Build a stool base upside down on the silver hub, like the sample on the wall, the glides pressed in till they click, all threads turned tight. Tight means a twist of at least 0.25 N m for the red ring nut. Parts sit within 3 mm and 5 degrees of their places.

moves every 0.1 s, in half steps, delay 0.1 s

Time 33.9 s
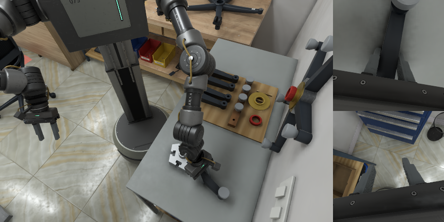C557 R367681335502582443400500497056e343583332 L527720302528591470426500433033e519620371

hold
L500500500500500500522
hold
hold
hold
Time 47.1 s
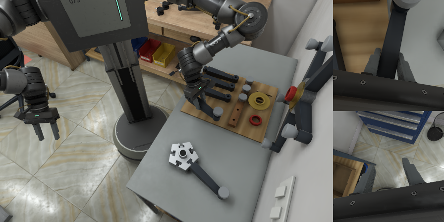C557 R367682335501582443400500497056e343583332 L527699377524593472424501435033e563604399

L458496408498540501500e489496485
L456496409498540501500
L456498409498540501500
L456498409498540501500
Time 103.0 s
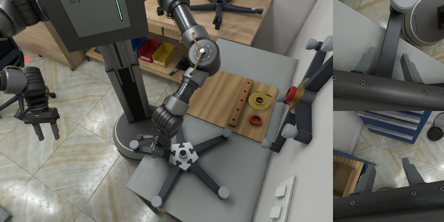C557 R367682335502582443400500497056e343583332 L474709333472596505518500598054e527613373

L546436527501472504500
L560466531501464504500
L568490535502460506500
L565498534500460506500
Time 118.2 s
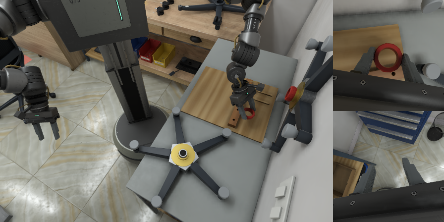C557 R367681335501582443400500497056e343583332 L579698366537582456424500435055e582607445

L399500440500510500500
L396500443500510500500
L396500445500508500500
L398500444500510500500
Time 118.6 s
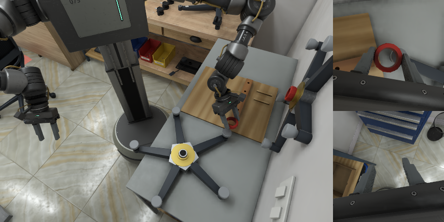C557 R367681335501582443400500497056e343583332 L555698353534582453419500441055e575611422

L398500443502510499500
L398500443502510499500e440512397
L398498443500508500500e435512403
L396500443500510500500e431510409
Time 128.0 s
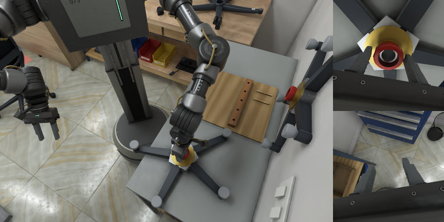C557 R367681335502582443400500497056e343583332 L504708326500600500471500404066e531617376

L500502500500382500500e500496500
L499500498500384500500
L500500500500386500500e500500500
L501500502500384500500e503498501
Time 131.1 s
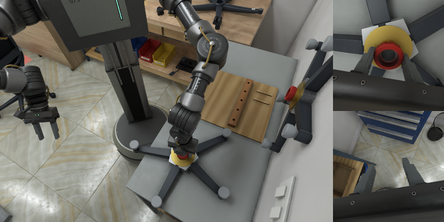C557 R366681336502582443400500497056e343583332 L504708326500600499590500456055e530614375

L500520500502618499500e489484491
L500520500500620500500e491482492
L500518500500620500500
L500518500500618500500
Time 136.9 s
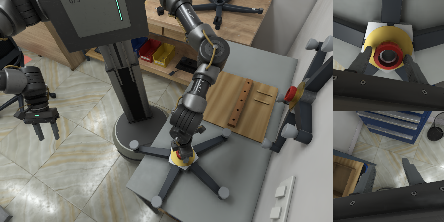C557 R367681335502582443400500497056e343583332 L504708326500600499546499411067e531618376

L501500502500382500500
L500498500501382502500e500500500
L501500502501382502500e499498498
L500500500500382500500e499496498
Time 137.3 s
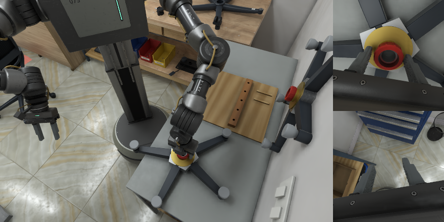C557 R367681335502582443400500497056e343583332 L504708327500600500597500475067e531618376

L498500501500384500500
L500500500500392500500
L500500500500428500500
hold
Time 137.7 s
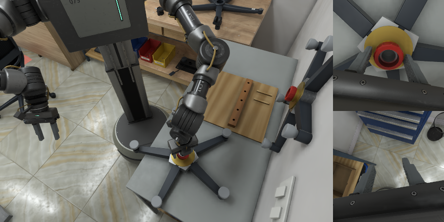C557 R367681335502582443400500497056e343583332 L504708327500600500591500541067e531620377

L500500500500496500500
L501500502500500500476
hold
hold
L500500500
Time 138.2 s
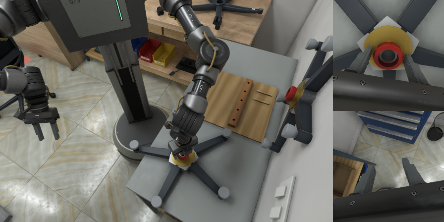C557 R367681335502582443400500497056e343583332 L504708327500600500589500546063e531620377

hold
hold
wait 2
L500510500500516500500
L500518500500538500500
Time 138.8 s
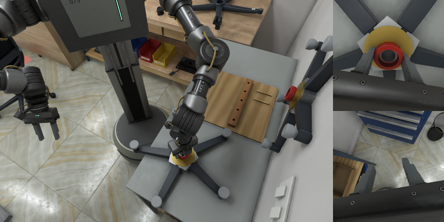C557 R367681335502582443400500497056e343583332 L504708327500600500590500543054e531620377

L500520500500570500500e494494494
L500520500500596500500e498486494
L500520500500608500500e501484496
L500520500500612500500e498486494
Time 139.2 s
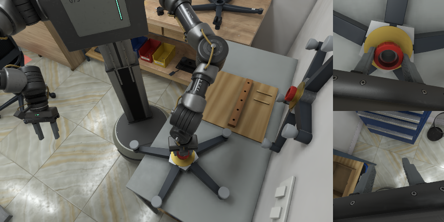C557 R366681336502582443400500497056e343583332 L504708327500600500599500485054e531616375

L500520500500612500500e496486493
L500520500500614500500
L498520501500614500500
L498520501500612500500
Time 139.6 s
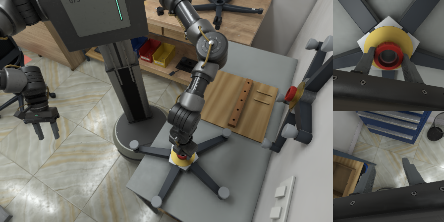C557 R366681336502582443400500497056e343583332 L504709327500600500567500426054e530613374

L498520501500614500500
L498520501500612500500
L498520501500614500500e486480490
L498520501500614500500e484478488
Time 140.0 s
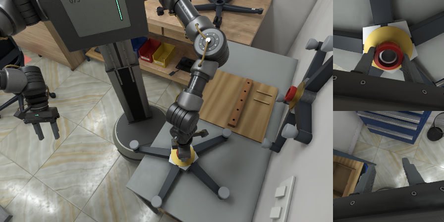C557 R366681336502582443400500497056e343583332 L504709326500600500495500400054e529608373

L498520501500614500500
L498520501500614500500
L499520503500612500500e492502496
L499520503500614500500e495510497
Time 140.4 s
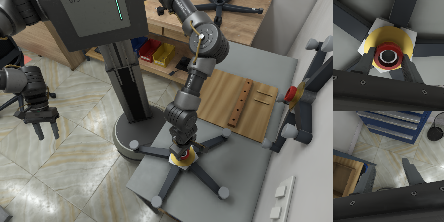C557 R366681336502582443400500497056e343583332 L504709326500600500426500433054e526602371

L499520503500614500500e498514501
L499520503500614500500e498514501
L499520503500614500500e498514501
L499520503500612500500e498514501
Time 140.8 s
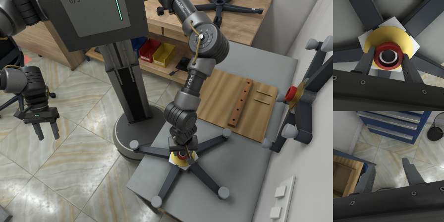C557 R366681336502582443400500497056e343583332 L504709326500600500401500516054e526602370

L499520503500612500500e499512503
L501520502500612500500e498512501
L501520502500614500500e498512501
L501520502500614500500e498512501
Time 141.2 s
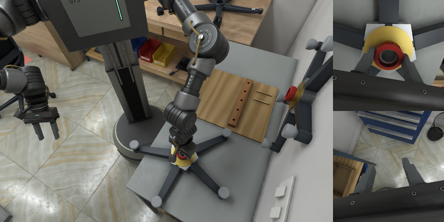C557 R366681336502582443400500497056e343583332 L504709326500600500433500575054e526602370

L501520502500614500500e498512501
L501520502500614500500e496506499
L501520502500612500500
L500518500500610500500
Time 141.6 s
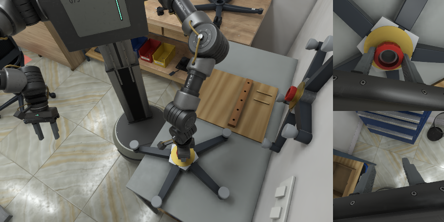C557 R366681336502582443400500497056e343583332 L504709327500600500516500599054e525601370

L500510500500586500500
L500502500500558500512
L500500500500530500500
hold
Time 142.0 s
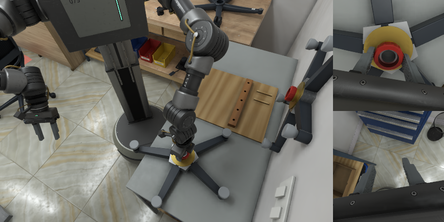C557 R367682335502582443400500497056e343583332 L504709327500600500556500583064e524598369

hold
hold
hold
hold
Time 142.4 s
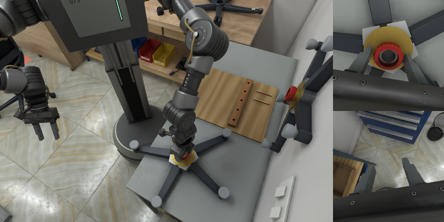C557 R366681335502582443400500497056e343583332 L504709327500600500558500582066e524597369

hold
hold
L501498502500456500500
L501498502500410500500
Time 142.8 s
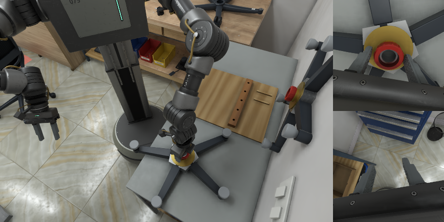C557 R367681335502582443400500497056e343583332 L504709326500600500549500587066e524598369

L501500502500386500500
L500502500500384500500
L500502500500386500500
L499500498500384500500
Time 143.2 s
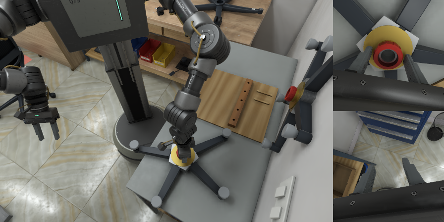C557 R367681335502582443400500497056e343583332 L504709327500600500480500598066e527602371

L500500500500386500500
L501500502500386500500
L501500502500384500500
L500500500500386500500
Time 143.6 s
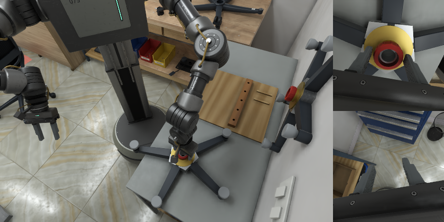C557 R367681335502582443400500497056e343583332 L504709327500600500410500544066e530609373

L500502500500386500500
L500500500500384500500
L498500501500386500500
L500500500499384498500
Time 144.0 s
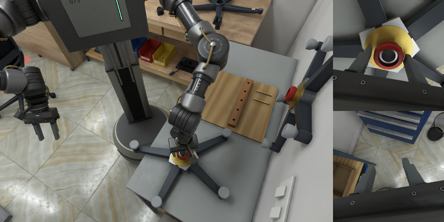C557 R367681335502582443400500497056e343583332 L504709327499600500406499465066e531615375

L500500500500384500500
L500500500500384500500e498510501
L500500500500384500500
L500500500500384500500e500500500
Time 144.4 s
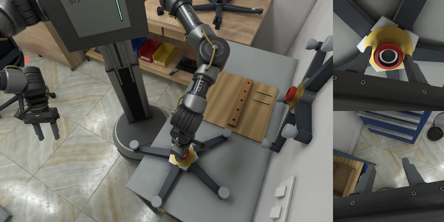C557 R367681335502582443400500497056e343583332 L504709326500600500462500407066e531618376

L501502502500384500500
L500500500500386500500e499496498
L499500503500384500500e499498498
L500498500500392500500e499492496
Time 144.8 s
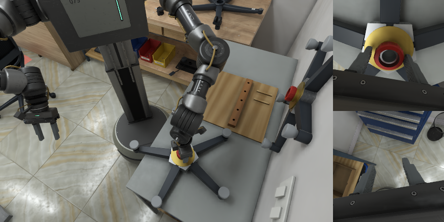C557 R367681335502582443400500497056e343583332 L504709327500600500532500405066e531619376

L501500502501432502500
L500500500500472500500
L500500500500494500500
L500500500500500500476
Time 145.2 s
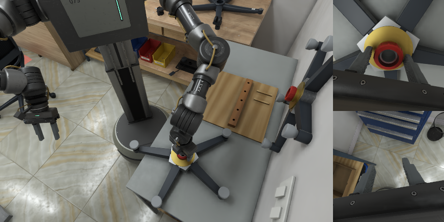C557 R367681335502582443400500497056e343583332 L504709327500600500568500426066e531618376

hold
hold
hold
hold
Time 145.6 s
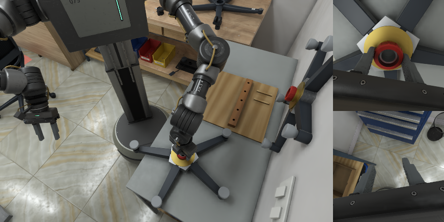C557 R367681335502582443400500497056e343583332 L504709327500600500568500426055e531618376

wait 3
L500514500500516500500
L500526500500536500500
L500528500500568500500
L500530500500594500500
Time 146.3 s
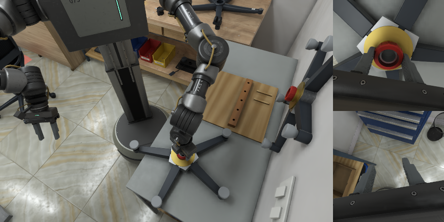C557 R366681336502582443400500497056e343583332 L504709327500600500559500419055e530618376

L500530500502608499500
L501528502502612499500
L501528502500614500500e493484492
L501526502500614500500
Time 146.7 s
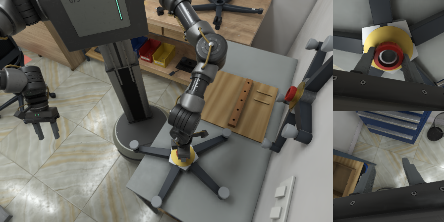C557 R366681336502582443400500497056e343583332 L504709326500600500493500400055e530614374

L500526500500614500500
L500526500502612499500
L500524500502614499500
L500524500500614500500
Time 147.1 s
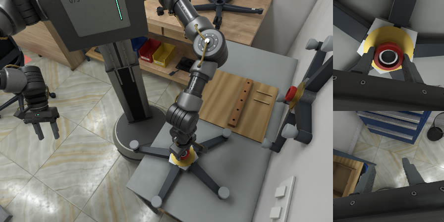C557 R366681336502582443400500497056e343583332 L504710327500600500418500442055e528607372

L500524500500612500500
L500524500502612499500
L500522500502612499500e488502495
L500522500502614499500e494512500
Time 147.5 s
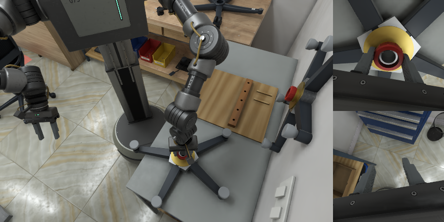C557 R366681336502582443400500497056e343583332 L504710327500600500401500516054e526603371

L500522500502614499500e494512500
L500522500502612499500e494516500
L500522500502612499500e494516500
L500522500502612499500e494512502
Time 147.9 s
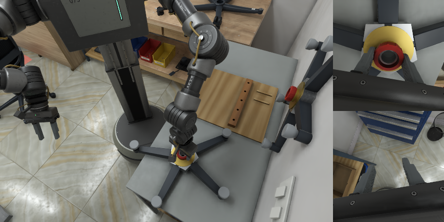C557 R366681336502582443400500497056e343583332 L504710327500600500434500575054e526603371

L500522500502612499500e491510499
L498522501502610499500
L498522501500586500500
L498522501500558500500
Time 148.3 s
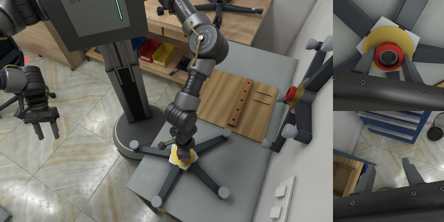C557 R366681336502582443400500497056e343583332 L504710326500600500514500599054e525602370

L498522501500538500500
L498522501500526500500
L500522500500514500500
hold
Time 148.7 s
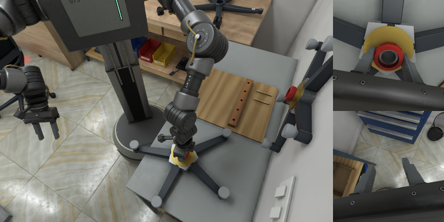C557 R366681336502582443400500497056e343583332 L504710326500600500537500593054e524600370

hold
L498522501500508500500
L498522501500514500500
L498522501500516500500
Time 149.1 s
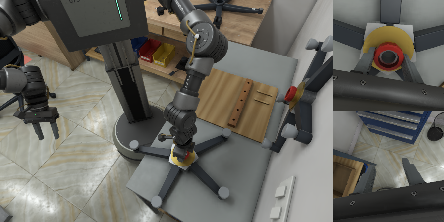C557 R366681336502582443400500497056e343583332 L504710326500600500540500591054e524600369

L498522501500512500500
L498522501500508500500
hold
hold
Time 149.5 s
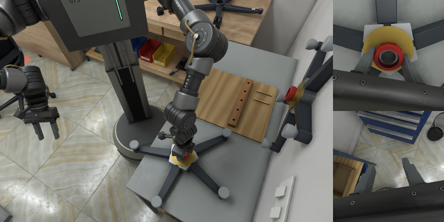C557 R366681336502582443400500497056e343583332 L504710326500600500547500588054e524600369

L500522500500508500500
L500522500500514500500
L500522500500516500500
L498522501500514500500
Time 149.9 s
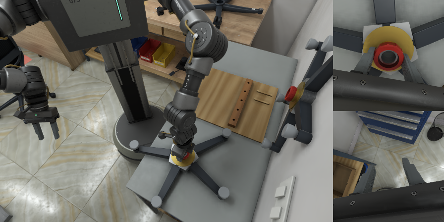C557 R366681336502582443400500497056e343583332 L504710326500600500550500586054e524599369

hold
hold
hold
L499518503500502500500
L499512503500500500500
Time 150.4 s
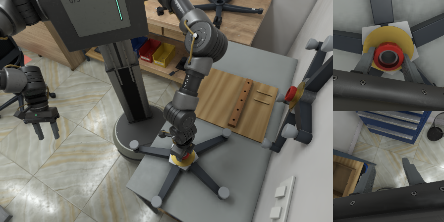C557 R366681336502582443400500497056e343583332 L504710326500600500554500584054e523599369

L499504503
L498496501501500502522
L498494501
hold
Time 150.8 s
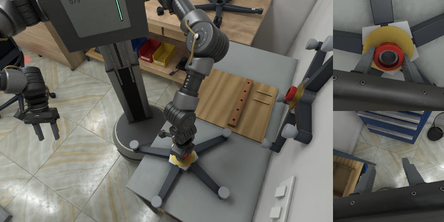C557 R367681335501582443400500497056e343583332 L504710326500600500554500584064e524598369

hold
L501496502
L501474502
L501448508
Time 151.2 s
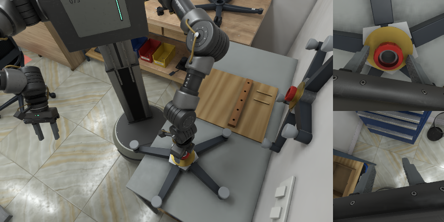C557 R367681335502582443400500497056e343583332 L504709327500600500554500584076e525596369

L497432528
L494428552
L490432568
L491440570502500499500
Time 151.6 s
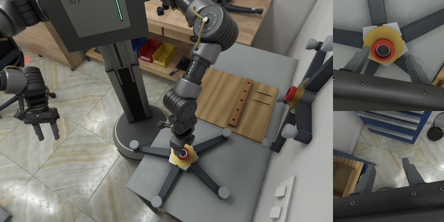C557 R367681335502582443400500497056e343583332 L503695334500600499554501584076e533584374

L492458555
L496474535
L497488518
hold
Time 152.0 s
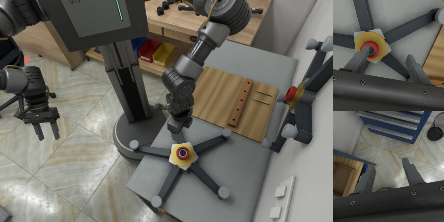C557 R367681335502582443400500497056e343583332 L502687344500600500554500584076e537578377

hold
hold
hold
hold
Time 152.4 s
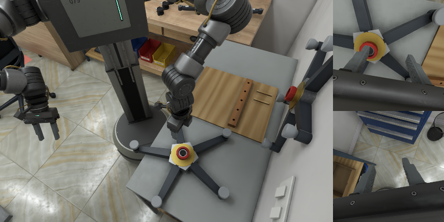C557 R367681335502582443400500497056e343583332 L502687344500600500554500584076e537578377

hold
hold
hold
hold
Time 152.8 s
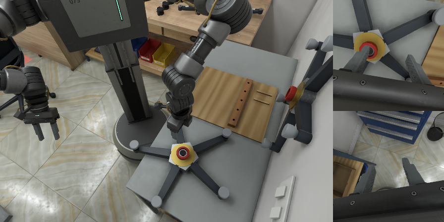C557 R367681335502582443400500497056e343583332 L502687344500600500554500584076e537578377

done
